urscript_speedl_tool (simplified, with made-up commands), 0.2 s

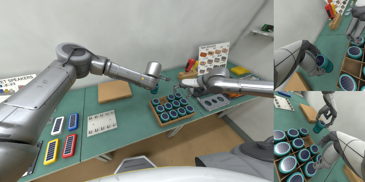R 310 492 415, 0 100 0, -76 0 65, 69, tips 12 8 134, 26 93 136, 7 93 136, -11 45 68. L 137 481 494, 1 100 1, -34 1 -94, 50, tips 13 -18 134, 26 -84 136, 6 -84 135, -11 -45 62. Base. Camera 653, 0 74 67, 100 0 0

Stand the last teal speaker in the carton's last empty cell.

right: speedl(in_tool([-0.004, -0.098, 0.014, -0.01, -0.01, 0.45]), a=5)
right: rq_move(87)
right: set_thumb([0.000, 0.000, 0.000])
right: set_index([0.000, 0.000, 0.000])
right: set_middle([0.000, 0.000, 0.000])
right: set_ring([0.000, 0.000, 0.000])
left: speedl(in_tool([0.204, 0.090, -0.033, 0.00, -0.01, 0.07]), a=5)
left: rq_move(170)
left: set_thumb([0.000, 0.000, 0.000])
left: set_index([0.000, 0.000, 0.000])
left: set_middle([0.000, 0.000, 0.000])
left: set_ring([0.000, 0.000, 0.000])
set_base([0.000, 0.000, 0.00])
